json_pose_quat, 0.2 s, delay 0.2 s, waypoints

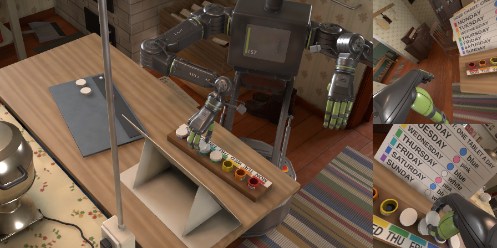R 488 -146 79, -1 -1 -100, 85 -52 0, 35, tips 15 23 124, 23 72 125, 6 74 125, -10 43 56, -22 42 51. L 437 246 285, 0 0 -100, -100 0 0, 96, tips 15 12 123, 21 -106 124, 4 -106 125, -13 -107 122, -28 -104 102. Base. Camera 1689 77 1262, -72 -17 -67, -26 96 4
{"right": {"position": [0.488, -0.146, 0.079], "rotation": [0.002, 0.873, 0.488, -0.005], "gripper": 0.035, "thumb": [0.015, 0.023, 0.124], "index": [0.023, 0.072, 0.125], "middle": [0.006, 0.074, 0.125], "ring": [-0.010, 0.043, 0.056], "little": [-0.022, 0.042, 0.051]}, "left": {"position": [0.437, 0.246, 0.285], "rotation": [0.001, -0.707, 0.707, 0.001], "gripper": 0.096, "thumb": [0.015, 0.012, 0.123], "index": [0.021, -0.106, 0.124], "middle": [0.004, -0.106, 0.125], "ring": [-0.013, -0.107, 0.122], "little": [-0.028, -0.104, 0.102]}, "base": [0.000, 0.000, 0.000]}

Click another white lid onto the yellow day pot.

{"right": {"position": [0.518, -0.065, 0.079], "rotation": [0.002, 0.872, 0.490, -0.003], "gripper": 0.020, "thumb": [0.017, 0.055, 0.113], "index": [0.022, 0.058, 0.121], "middle": [0.005, 0.057, 0.119], "little": [-0.021, 0.042, 0.051]}, "left": {"position": [0.436, 0.246, 0.285], "rotation": [0.000, -0.707, 0.707, 0.001]}, "base": [0.000, 0.000, 0.001]}
